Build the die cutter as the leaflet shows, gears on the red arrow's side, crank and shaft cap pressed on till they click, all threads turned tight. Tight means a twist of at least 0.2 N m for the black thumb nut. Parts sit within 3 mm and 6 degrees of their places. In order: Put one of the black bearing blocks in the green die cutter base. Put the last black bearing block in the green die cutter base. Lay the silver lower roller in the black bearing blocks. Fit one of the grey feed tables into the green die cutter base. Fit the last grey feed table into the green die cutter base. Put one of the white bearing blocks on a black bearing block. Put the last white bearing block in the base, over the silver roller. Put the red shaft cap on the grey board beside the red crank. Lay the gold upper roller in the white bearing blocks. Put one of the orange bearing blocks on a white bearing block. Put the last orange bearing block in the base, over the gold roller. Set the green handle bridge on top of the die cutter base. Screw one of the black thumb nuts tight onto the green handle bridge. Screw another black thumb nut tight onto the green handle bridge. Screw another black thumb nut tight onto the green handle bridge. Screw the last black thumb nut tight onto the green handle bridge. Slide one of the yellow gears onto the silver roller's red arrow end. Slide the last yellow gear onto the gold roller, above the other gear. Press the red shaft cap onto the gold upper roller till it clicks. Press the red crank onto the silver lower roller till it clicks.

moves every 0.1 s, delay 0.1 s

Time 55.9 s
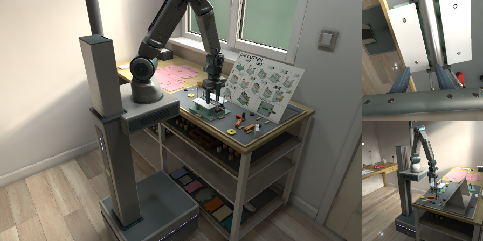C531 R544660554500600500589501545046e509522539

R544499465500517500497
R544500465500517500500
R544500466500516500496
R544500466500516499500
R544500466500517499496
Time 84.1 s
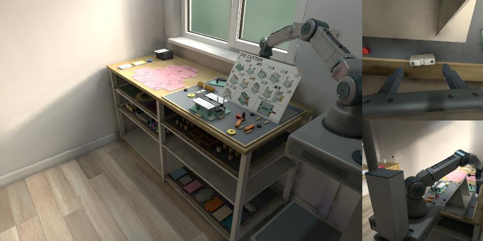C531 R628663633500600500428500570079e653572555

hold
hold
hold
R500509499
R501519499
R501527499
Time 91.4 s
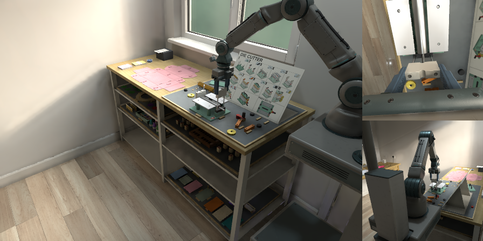C531 R553645558499600500580501560063e609538511

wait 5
R500501500
R500502500
hold
R501502500
R501502501
R500502501
hold
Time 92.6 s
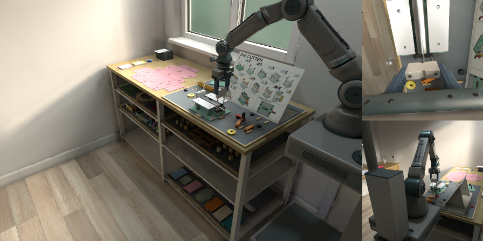C531 R553645558499600500580501560063e609538511

R499502501
R499502500500501500500
hold
hold
R500499499
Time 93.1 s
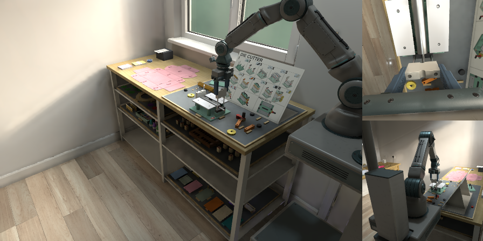C531 R553646558499600500580500560063e609538512

hold
R501500499
hold
R500500500
hold
hold
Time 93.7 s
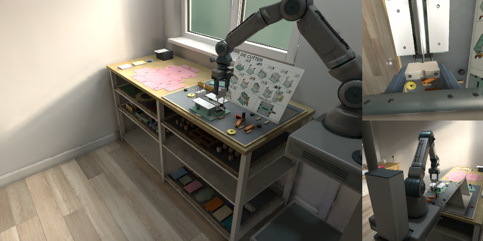C531 R553646558499600500580501560063e609538512

R500509500
R500520500
R500531500
R500534500
R501530500
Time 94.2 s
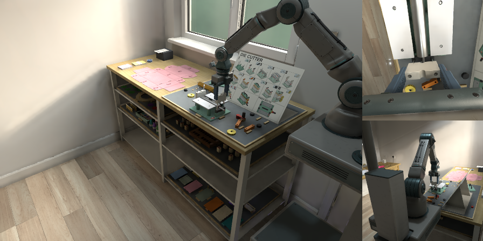C531 R553655558499600500580501560063e607541513

R500523500
R500513500
R500505500500500500510
R500500500500500500509
hold
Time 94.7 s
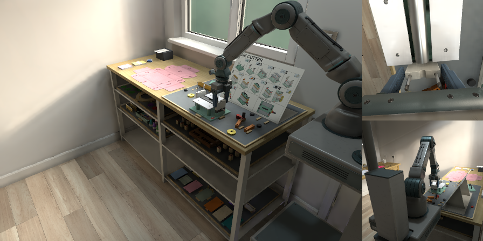C531 R553663558500600500580500560073e604547516

hold
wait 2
R500488500
R501474501
R506460503501500501500
R514456507501500501496
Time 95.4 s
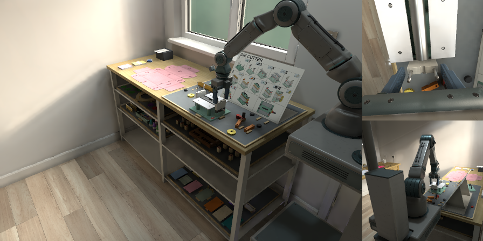C531 R553656558499600500580500560072e605544515

R526458516503500502500
R536464526504500503496
R542470531505500504500
R542473533505500504496
R541474533505500504500
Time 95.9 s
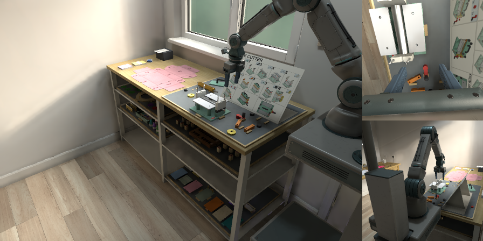C531 R567639566495600506580500560065e619531511

R542473533505500504497
R542473534505500504500
R542473534505500504497
R541473533505500504500
R542473533505500504497
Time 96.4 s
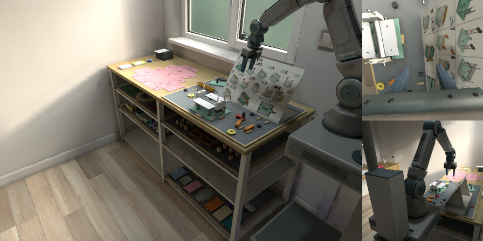C531 R591624584487598516580500560055e636523510

R542473533505500504500
R542473533505500504497
R542474533506500504500
R542475533506500504497
R544481529505500504500
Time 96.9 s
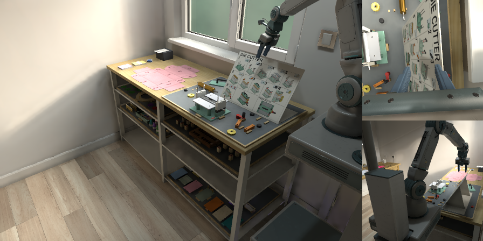C531 R614610599481595526580500560046e649519509

R546491523504500504500
R547511511503500503500
R544530501
R536545496502500501500
R527551496502500501497
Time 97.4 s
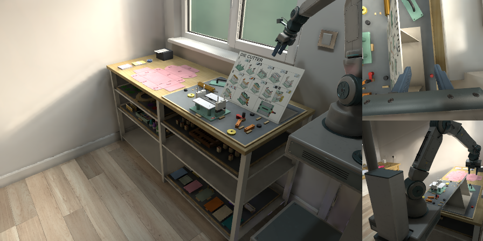C531 R636614605476592531580500560046e659519511

R524554495502500501500
R522554495501500501496
R519555495502500502500
R515556494503500503500
R511557492504500503500
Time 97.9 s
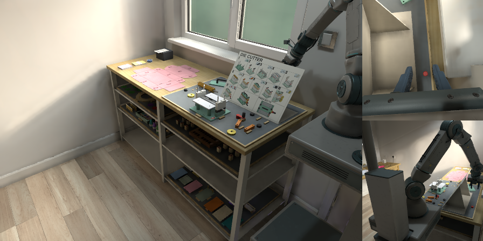C531 R647642603474590534580500560041e670526521

R508556492504500503496
R505555492504500503500
R504552494503500503500
R503542496502500502500
R501531498
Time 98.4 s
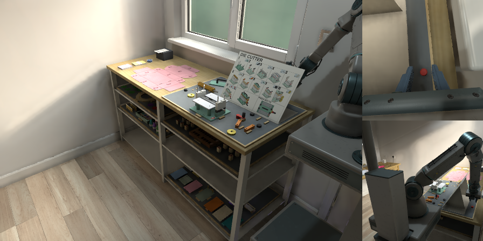C531 R651670600470587540580500560037e692544535

R500516499
hold
hold
R500500500
hold
R500504501
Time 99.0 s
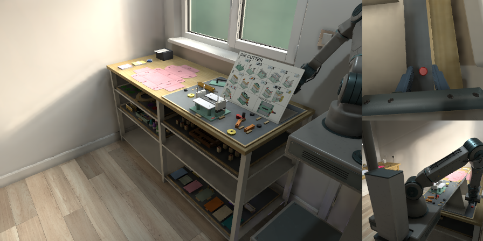C531 R651676599470587540580500561037e697552538

R499511501
R499515501
R499513501
R500507500
hold
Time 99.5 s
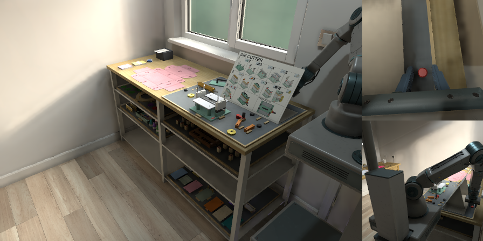C531 R651681600470587540580500561037e698556541

hold
R500500500500500500464
hold
hold
hold
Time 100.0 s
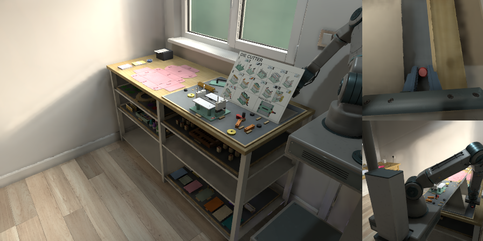C531 R651681600470587540580500561019e698557541

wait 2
R500488500
R499475500
R497460502
R495452504500500500500
R494446507
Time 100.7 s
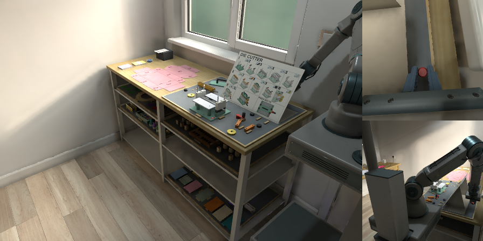C531 R650670600470587540580500561018e695549537

R492444507
R491444508
R490445509e468467471
R488446508e468471472
R485446505
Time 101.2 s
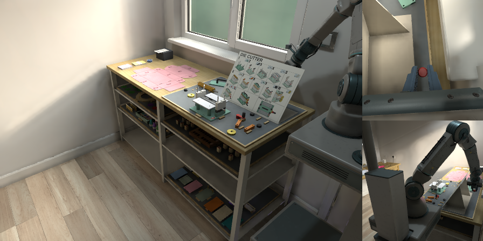C531 R647645604470586540580500560018e680529524

R480448497
R477451490
R475452484
R474456480
R473470470
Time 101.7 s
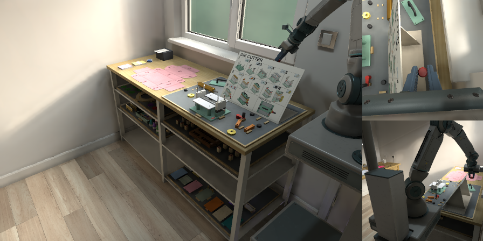C531 R635616601470586540580500560018e666517508

R471489461
R470511462
R469527469
R468539479
R468544485
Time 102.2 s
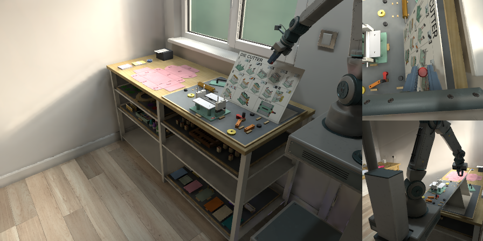C531 R619618585470586540580500560018e660512496

R468546487
R469547488
R469547488
R469546488
R469546488
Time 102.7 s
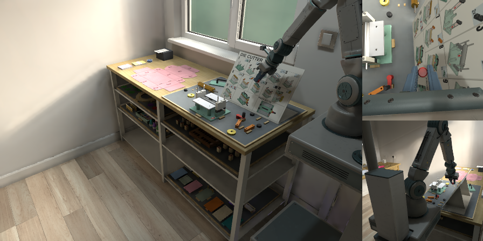C531 R603641579470586540580500560018e651520511

R469546488
R469546488
R470546489
R473546490
R477545491
